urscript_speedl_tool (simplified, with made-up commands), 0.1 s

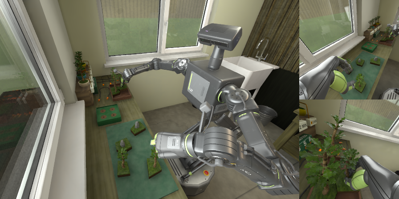R -240 622 1113, -36 93 8, 1 -9 100, 5, tips 15 35 124, 24 54 126, 7 56 125, -10 43 56, -22 42 51. L 72 414 309, 4 88 47, 99 3 -15, 27, tips 15 -26 124, 24 -67 125, 6 -68 125, -10 -40 66, -21 -39 60. Base. Camera 707, 2 58 82, 100 -3 0

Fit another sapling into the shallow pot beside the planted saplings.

right: speedl(in_tool([-0.014, 0.007, 0.008, 0.09, 0.22, 0.06]), a=5)
right: rq_move(255)
right: set_thumb([0.000, 0.000, 0.000])
right: set_index([0.000, 0.000, 0.000])
right: set_middle([0.000, 0.000, 0.000])
right: set_ring([0.000, 0.000, 0.000])
right: set_little([0.000, 0.000, 0.000])
left: speedl(in_tool([0.000, 0.000, 0.000, 0.00, 0.00, 0.00]), a=5)
left: rq_move(183)
left: set_thumb([0.000, 0.000, 0.000])
left: set_index([0.000, 0.000, 0.000])
left: set_middle([0.000, 0.000, 0.000])
left: set_ring([0.000, 0.000, 0.000])
left: set_little([0.000, 0.000, 0.000])
set_base([0.000, 0.000, 0.00])
